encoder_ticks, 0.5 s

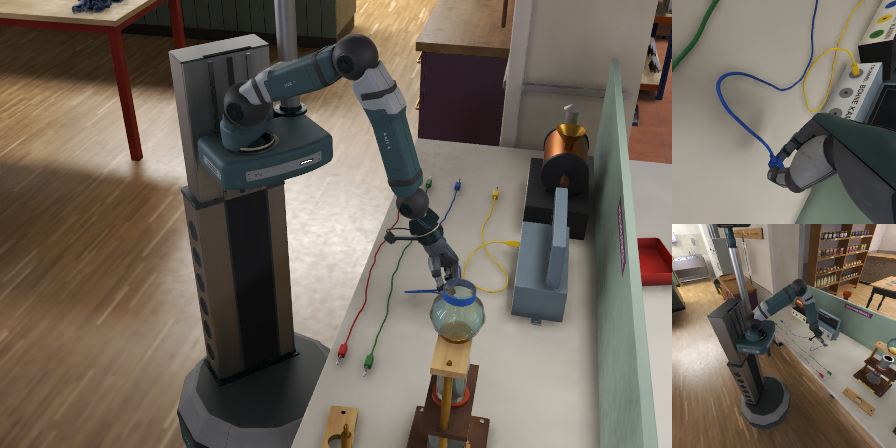R joints -31 54 107 -15 -90, 556 261 853, 69 -29 -67, -14 85 -51, 4, tips 16 32 124, 16 58 126, 7 45 63. Torso joints 732. Base. Camera 1657 -652 1970, -73 41 -54, 50 87 -2
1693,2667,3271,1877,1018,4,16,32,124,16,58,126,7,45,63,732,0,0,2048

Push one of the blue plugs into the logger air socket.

1611,2695,3222,1950,853,0,18,46,120,18,45,121,7,45,63,732,0,0,2048
